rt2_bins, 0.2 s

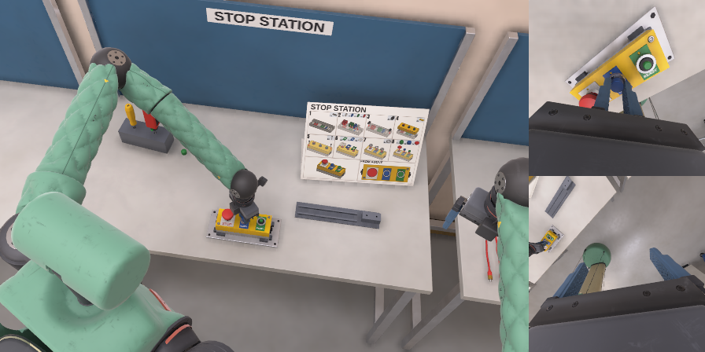R 603 -532 648, 0 0 -100, 0 -100 0, 110. L 592 61 90, 0 0 -100, -36 -93 0, 21. Base. Camera 1 -429 1525, 45 31 -84, 59 -80 2

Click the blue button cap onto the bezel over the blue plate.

0 129 128 127 128 128 128 0 128 128 134 128 128 128 230 128 128 128
